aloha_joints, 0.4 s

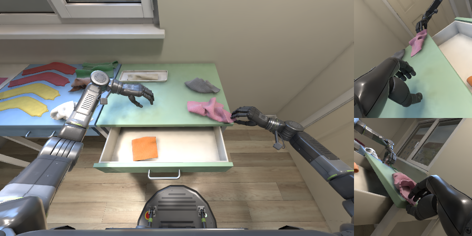R joints 20 57 -28 79 156 -53 -106, 494 -297 766, 39 63 -67, 36 57 74, 15, tips 15 31 124, 21 61 126, 4 61 126, -12 59 122, -28 61 109. L joints 52 28 -26 69 92 -82 -69, 566 162 800, 4 -33 -94, -12 93 -34, 46, tips 15 -16 125, 21 -77 126, 4 -77 125, -13 -78 122, -28 -80 110. Torso joints 216. Base. Head 0 48. Camera 129 -1 1291, 58 0 -82, 0 -100 0
[0.903, 0.496, -0.453, 1.196, 1.607, -1.439, -1.201, 0.48, 0.015, -0.016, 0.125, 0.021, -0.077, 0.126, 0.004, -0.077, 0.125, -0.013, -0.078, 0.122, -0.028, -0.080, 0.110, 0.353, 0.998, -0.486, 1.372, 2.714, -0.929, -1.850, 0.16, 0.015, 0.031, 0.124, 0.021, 0.061, 0.126, 0.004, 0.061, 0.126, -0.012, 0.059, 0.122, -0.028, 0.061, 0.109, 0.216, 0.000, 0.000, 0.000, 0.000, 0.837]

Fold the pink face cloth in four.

[0.904, 0.497, -0.452, 1.200, 1.607, -1.440, -1.198, 0.48, 0.015, -0.016, 0.125, 0.021, -0.077, 0.126, 0.004, -0.077, 0.125, -0.013, -0.078, 0.122, -0.028, -0.080, 0.110, 0.332, 0.982, -0.425, 1.396, 2.659, -0.928, -1.802, 0.01, 0.015, 0.038, 0.124, 0.021, 0.053, 0.125, 0.004, 0.053, 0.126, -0.012, 0.051, 0.122, -0.028, 0.052, 0.109, 0.215, 0.000, 0.000, 0.000, -0.002, 0.837]
